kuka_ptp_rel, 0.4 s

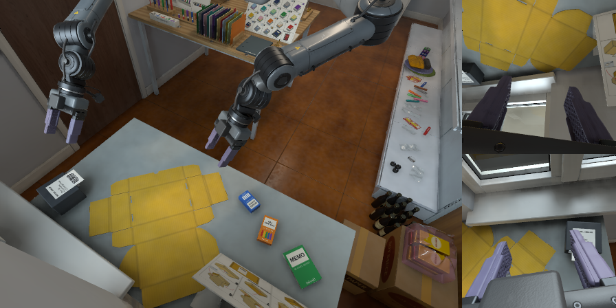R joints 74 17 -87 44 -32 -20 98, 812 -167 1148, 70 7 -71, 10 -99 0, 74. L joints 81 51 -97 90 -46 -10 96, 624 261 1147, 44 -23 -87, 47 88 0, 65. Torso joints 661. Base. Camera 994 484 1705, -55 -26 -79, -50 86 6

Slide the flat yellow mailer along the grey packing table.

R: PTP_REL {A1 -0.01, A2 0.00, A3 0.03, A4 -0.05, A5 -0.03, A6 0.03, A7 -0.01}
R: GRIP(13.2)
L: GRIP(3.9)
